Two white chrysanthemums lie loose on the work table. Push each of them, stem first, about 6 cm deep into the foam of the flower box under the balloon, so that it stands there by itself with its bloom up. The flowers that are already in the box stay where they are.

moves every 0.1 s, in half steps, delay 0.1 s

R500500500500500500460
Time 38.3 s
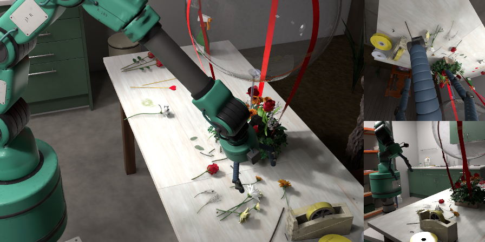C535 R553749537529590533405531500128e436602537

R496502509496498499460
R489506523489498498460
R478512546483496498500
R470520564474494496460
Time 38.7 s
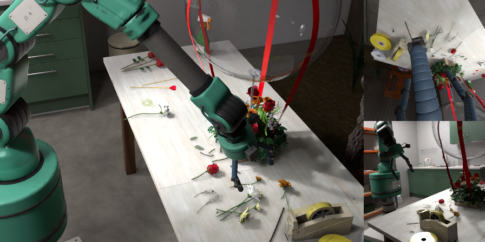C535 R551751541530591528405532496109e434600541

R463526580468490495460
R459526589464490494460
R458528592467488491460
R458528596473486488460
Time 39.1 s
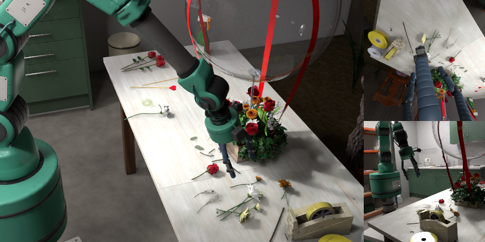C535 R543757558533594508408534482072e429596554

R457528598482484484460
R459526600494480481474
R457528600499476480500
R459528598501476477500
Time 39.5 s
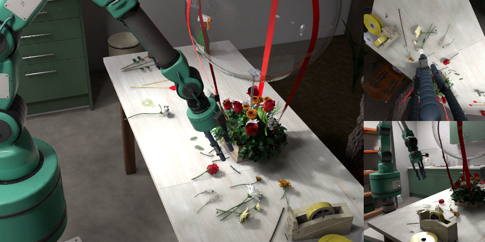C535 R536761576542590505415542469027e425595562

R455530601501476477500e492506537
R456528603501476479500e496510538
R457528608503476479500e500514543
R457528608503474479500e506518542
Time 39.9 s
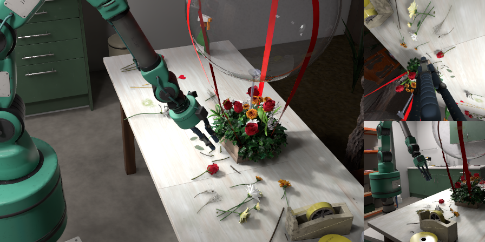C535 R527767596554583513429554455022e423596569

R456528603504474481500
R456530603503474485500
R457530600502474491500
R457530598499474496500
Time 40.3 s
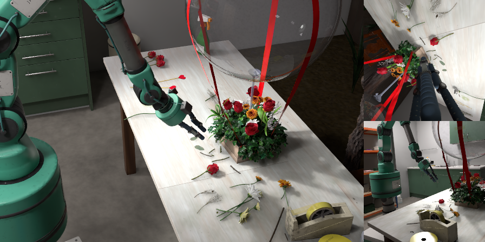C535 R518773618561576524445562445022e424600578

R457530598496476501500
R457530600493476506500
R457532598490474510500
R455532599487474515500
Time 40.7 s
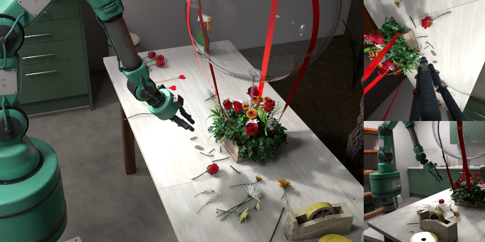C535 R509779638555577531454559434022e425604588

R455530599486474518500
R455530599486474518500
R455532597486476518500
R455532599483476516500
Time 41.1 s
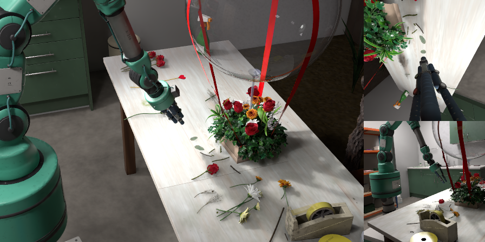C535 R498786660539587531462546419022e425608602

R453532599483476516500
R453532599483476516500
R452530601481476517500
R450528604481476515500
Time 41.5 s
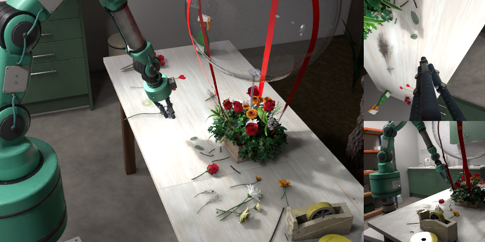C535 R490792677526593526471533410022e426611612

R450528602483476514500
R453530597483478514500
R456528594485478514500
R460526583485480514500
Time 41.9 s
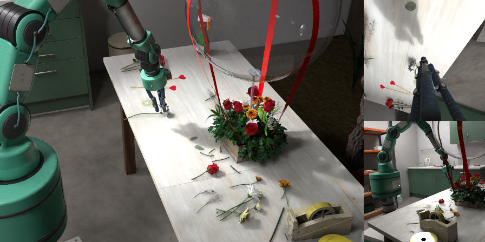C535 R478799700513598514486516402022e425622631

R468520567488484511500
R478516548492490508500
R487508525
R496500509500498502500
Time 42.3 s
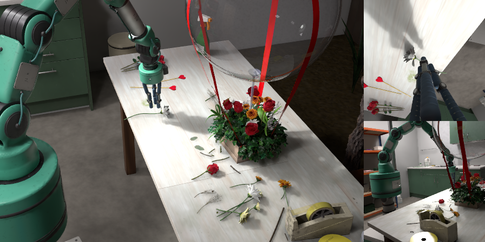C535 R473802711506599508493509401022e425628639

hold
hold
R500500502500500500500
R500504510497498503500
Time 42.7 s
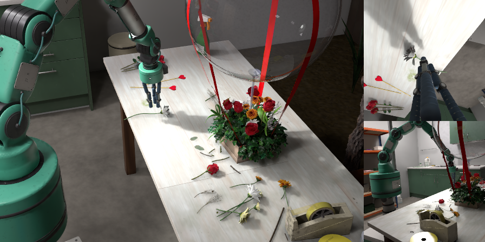C535 R473802711506599508493509401022e425628639

R500512518493496506500
R501526524489494507500
R502540526487494507500
R503550520491496506500
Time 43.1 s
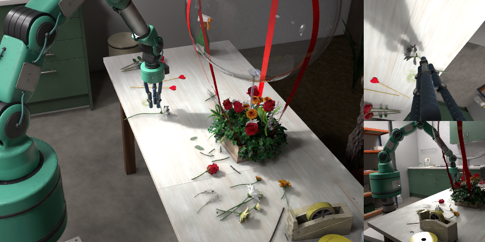C535 R473807715501600502497502400022e427636645

R502552508497498503500
R500544500
R500534500
R500526500
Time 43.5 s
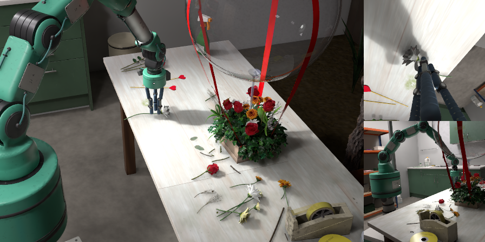C535 R474816717500600500498500400022e429642649

R500520498
R500510500
hold
hold
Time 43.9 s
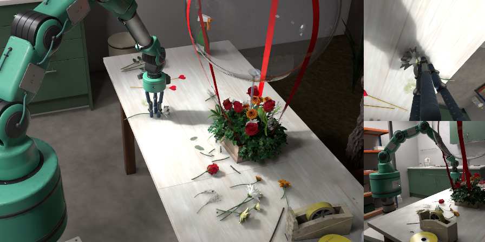C535 R474819717500600500498500400022e430645651

R500498500500500500487
hold
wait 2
R500500500
hold
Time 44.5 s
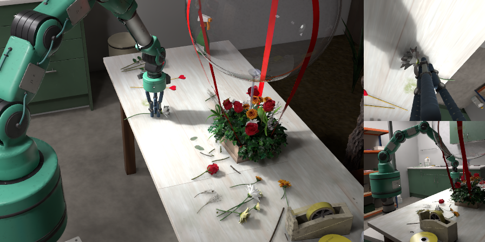C535 R474819717500600500498500400009e430645651

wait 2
R500480500503500497500
R500460500507500494500
R500432492512498491500
R500426475516496490500
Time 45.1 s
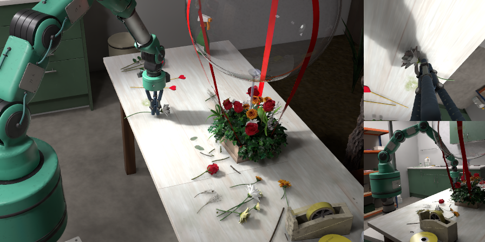C535 R474814717503600503498503400009e427638647

R500428449519492485500
R499442424519488483500
R499456406518486481500
R501462397518486479500
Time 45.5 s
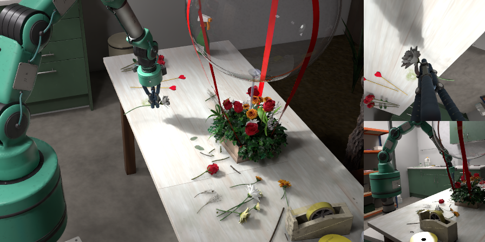C535 R474801705512598517505517402009e422621631

R500466391515486478500
R500466391515486476500
R500466391513486475500
R502464391512488473500
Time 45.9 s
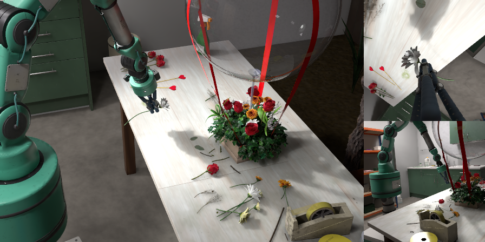C535 R474793683526592531519527406009e417610614

R507464390510490471500
R507464390510492471500
R515462394507494470500
R525460396507498468500
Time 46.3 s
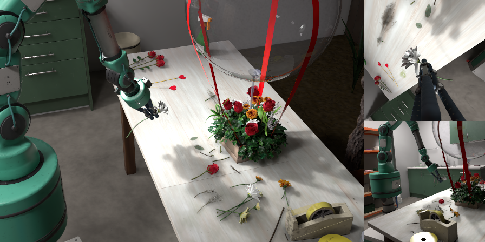C535 R474786661540582541531530410009e413605599

R541456400505500466500
R553452408502502465500
R567450417500504465500
R579450426498506466500
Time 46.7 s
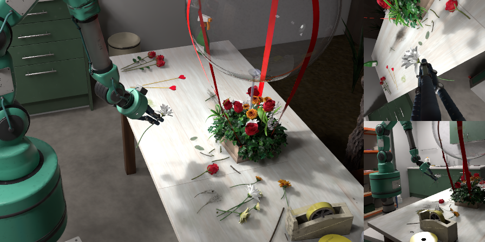C535 R483777642557569544539525411009e412603587

R590450438497506468500
R599450448495508470500
R602452454494508473500
R603452456494508473500
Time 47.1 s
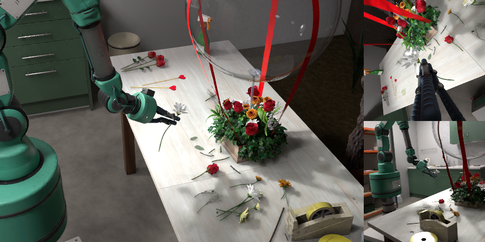C535 R501766629572556541540515410009e415603580

R603450456494508473500
R603450458491506471500
R604452460492504473500
R603452464492502473500
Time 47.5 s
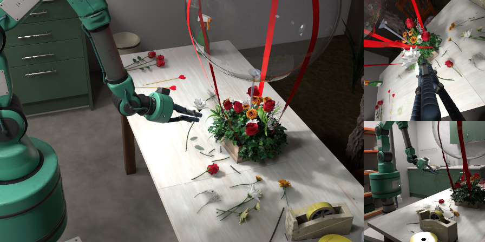C535 R521757621582543537539503408009e420605576

R594458480495490479500
R576470499498476484500
R552482513502466491500
R532492523503462497500
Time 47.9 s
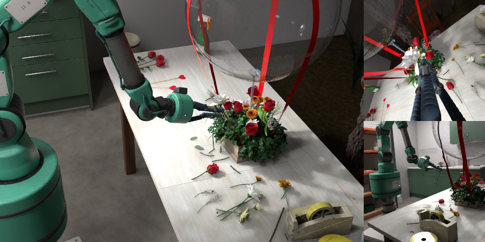C535 R538749618583533545549495413009e429608571

R523496530506460499500
R521498530506460501500
R521500530506460501500
R521496530506460499500
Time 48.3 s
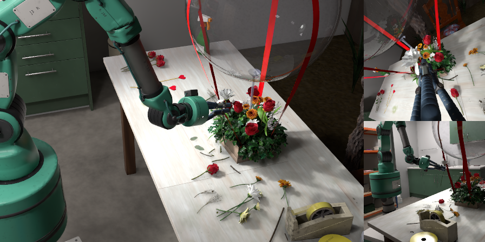C535 R542748623570530564568497427009e436610566

R521498528506460499500
R521498530508460498500
R521498530508460498500
R521500530508460498500
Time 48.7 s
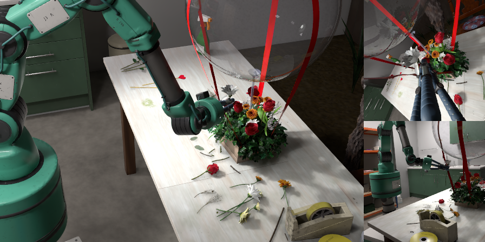C535 R546747629548526584587499451009e450618562

R521500536508460498500
R519502549508464498500
R514508562506476499500
R507510566504488499500
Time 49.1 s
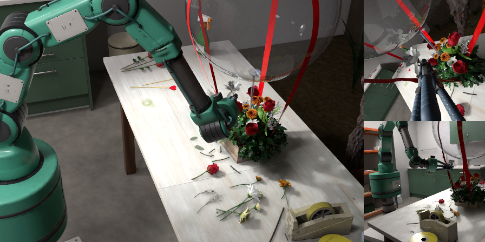C535 R550748638524521595597500475009e462627563

R505510558502496500500
R504506542
R501504522
hold
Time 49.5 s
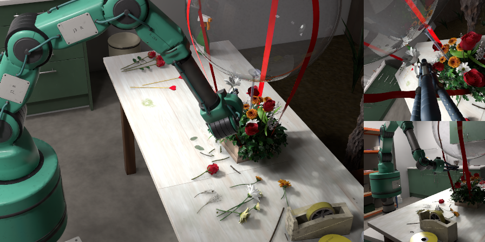C535 R551750648521520596598500478009e464630568

hold
hold
R500498500
hold
R500508500
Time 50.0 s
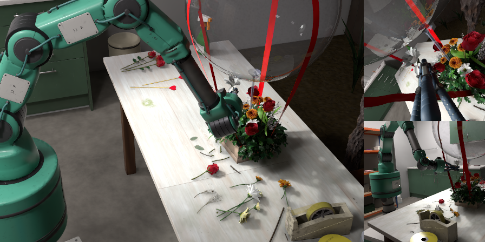C535 R551750649521520596598500478009e464630568

R500526500
R500546500
R502558500
R502556500
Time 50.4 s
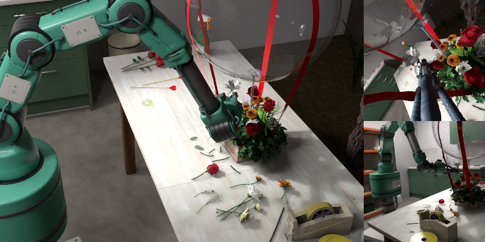C535 R551758649521520596598500478009e468635569

R506550499
R510538498
R512532497
R512528497
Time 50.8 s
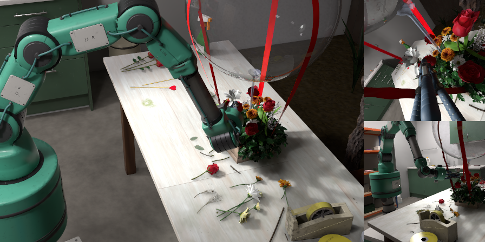C535 R553766649521520596598500478009e472641569

R511526495
R511528495
R511528495
R512530497
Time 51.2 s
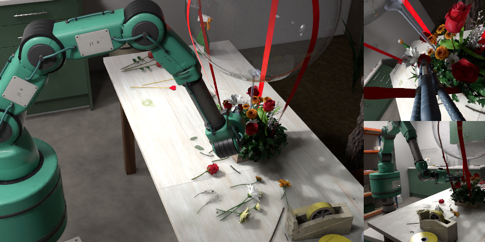C535 R556771648521519596598500478009e476647569

R514532497
R511530495
R511530495
R509524496
